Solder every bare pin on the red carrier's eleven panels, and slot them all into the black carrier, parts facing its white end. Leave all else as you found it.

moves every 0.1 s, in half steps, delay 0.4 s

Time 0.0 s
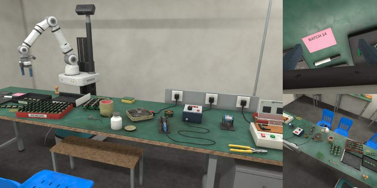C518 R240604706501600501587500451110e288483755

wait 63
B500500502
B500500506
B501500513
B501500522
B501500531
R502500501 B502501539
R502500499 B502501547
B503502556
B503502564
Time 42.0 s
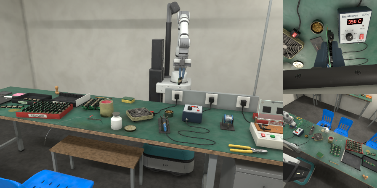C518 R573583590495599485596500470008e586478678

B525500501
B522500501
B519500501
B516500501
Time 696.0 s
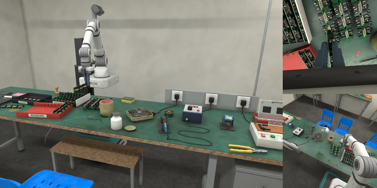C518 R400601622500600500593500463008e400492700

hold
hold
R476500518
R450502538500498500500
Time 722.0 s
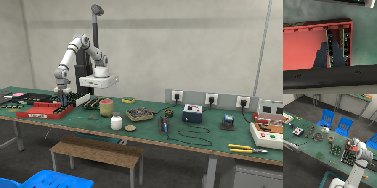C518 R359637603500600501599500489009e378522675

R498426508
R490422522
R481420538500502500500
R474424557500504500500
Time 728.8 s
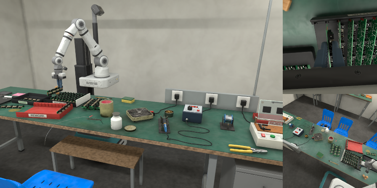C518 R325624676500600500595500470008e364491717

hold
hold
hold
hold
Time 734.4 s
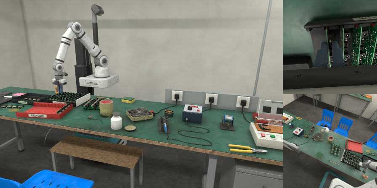C518 R325637676500600500595500470008e357498710

hold
hold
hold
R500488500
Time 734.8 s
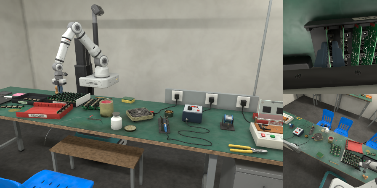C518 R325637676501600500595500470009e357498710

R500462500
R503434497498498499500
R506418485497492497500
R512422470493484496503
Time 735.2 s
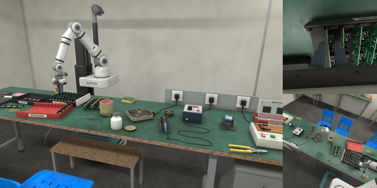C518 R325637676500600500596500470017e357498710

R519448455489474493500
R523474446488468492500
R524490444486468492500
R524496444484468491500
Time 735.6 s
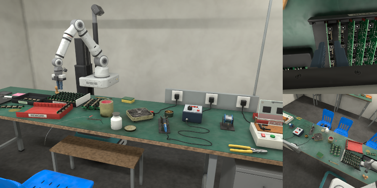C518 R326625675501600499596499473017e363492716

R524496444484468489500
R524496442486468490500
R524496444486468492500
R526496445484468491500
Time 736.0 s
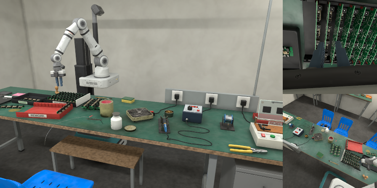C518 R330617664507599491600492494020e366490717

R526494445484468491500
R525494447484468491500
R525494447484468491500
R525494447486468490500
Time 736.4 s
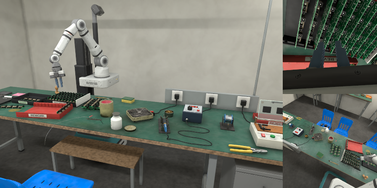C518 R335617652517597483597486519020e365492712

R526494445486468490500
R526496445484468491500
R525494447484468491500
R525494449484468491500
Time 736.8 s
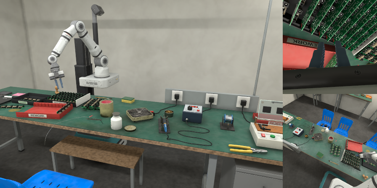C518 R341615641528593478589483543020e364496708

R525496447486468492500
R525498447486468492500
R526502445484468489500
R526506443484468489500
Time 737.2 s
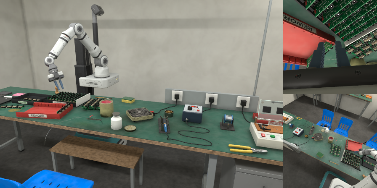C518 R347614629540588476574483565020e362501701

R529512440486468492500
R531520434486468492500
R532530430484468491500
R532540428484468491500
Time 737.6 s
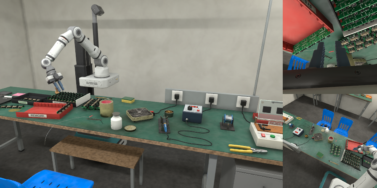C518 R352614618552583478555487582020e361509693

R535548425484470491500
R535550427486472492500
R527544439489476493500
R520532458491484493500
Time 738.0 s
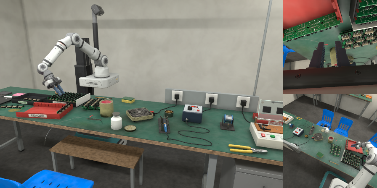C518 R358618604562577483533494594020e359522682

R510516480
hold
hold
R498498499500500500500
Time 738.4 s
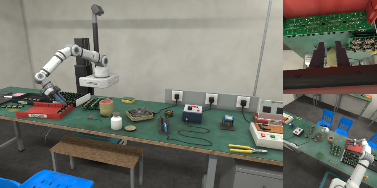C518 R366628589569572491512502599020e360545670

hold
R500500500
hold
hold
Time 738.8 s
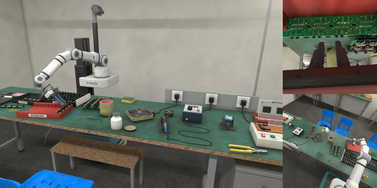C518 R367630586571570491509504600020e360549669

hold
hold
hold
hold
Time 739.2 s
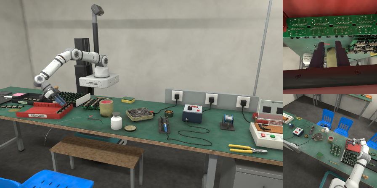C518 R367630586571570491509504600020e360550669

hold
hold
hold
hold
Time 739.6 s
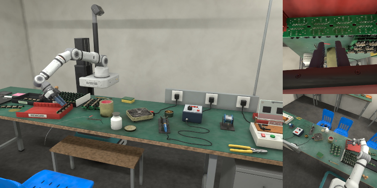C518 R367630586571570491509504600020e360550669

hold
hold
hold
hold
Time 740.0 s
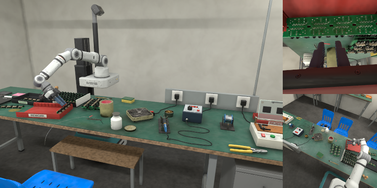C518 R367630586571570491509504600020e360550669

hold
hold
hold
hold
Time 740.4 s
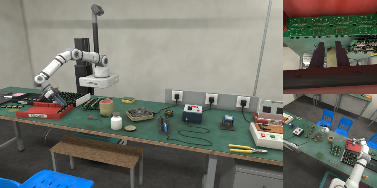C518 R367630586571570491509504600020e360550669

hold
hold
hold
hold
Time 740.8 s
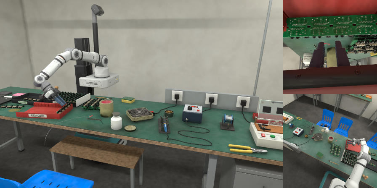C518 R367630586571570491509504600020e360550669

hold
hold
hold
hold
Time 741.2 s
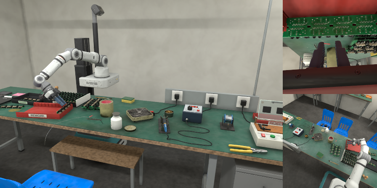C518 R367630586571570491509504600020e360550669

hold
hold
hold
R499500502505512505500
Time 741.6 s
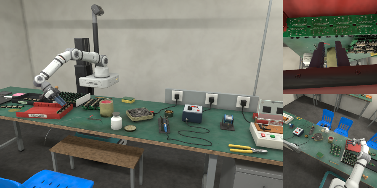C518 R367630586571570491509504600020e360550669

R500500506510524509500
R502496509514530510500
R502498509516532511500
R500498508516532511500
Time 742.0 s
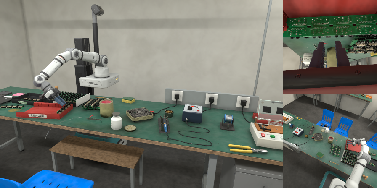C518 R367630586571570491509504600020e360550669

R499498510516532511500
R499498510513532512500
R499498510513532512500
R501498511516532511500
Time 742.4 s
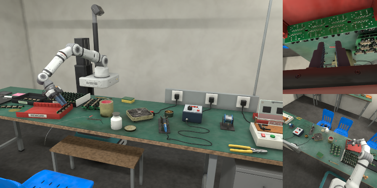C518 R367630588563576484529496596020e362539671

R501500511516530511500
R501500511516530511500
R499498512516532511500
R499498512514532510500
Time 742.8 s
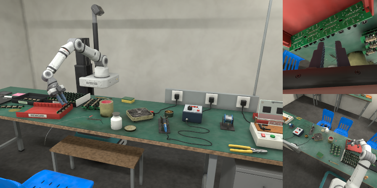C518 R367629590552583479552490585020e366530674

R499496510513532512500
R501498513515532513500
R501498513516532511500
R501498513516532511500
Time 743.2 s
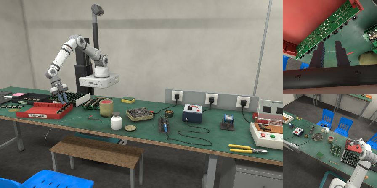C518 R367629592540589478571485569020e370524676

R499498512514532510500
R499498512514532510500
R501498513516532511500
R502498515516532511500
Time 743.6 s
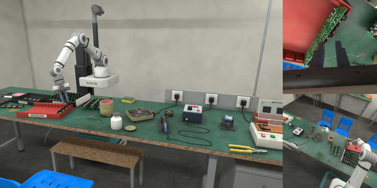C518 R367629595527594480586486549020e374519678

R500498515516532511500
R500496515516532511500
R500498515516530511500
R502498515514530510500
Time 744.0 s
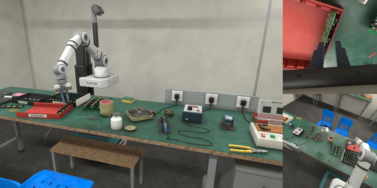C518 R366629598515598486596489526020e378516678

R501498513512526510500
R500498506507516506500
hold
hold
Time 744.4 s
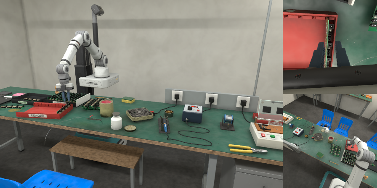C518 R366628601505600494600495502020e381516678

hold
hold
hold
hold
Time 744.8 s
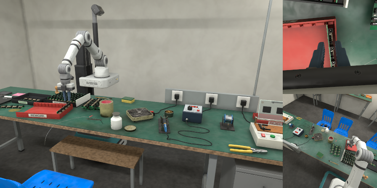C518 R367628603500600500599500489020e383516677

hold
hold
hold
hold
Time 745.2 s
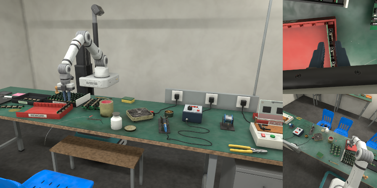C518 R366628603500600500599500489020e383516677

hold
hold
hold
hold
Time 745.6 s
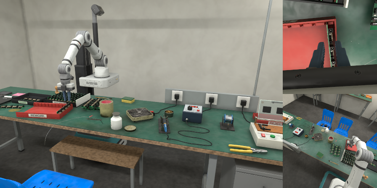C518 R366628603500600500599500489020e383516677

hold
hold
hold
hold
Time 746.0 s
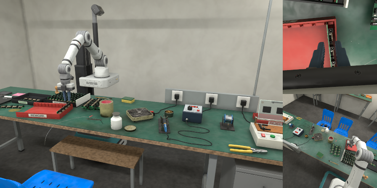C518 R366628603500600500599500489020e383516677

hold
hold
hold
hold
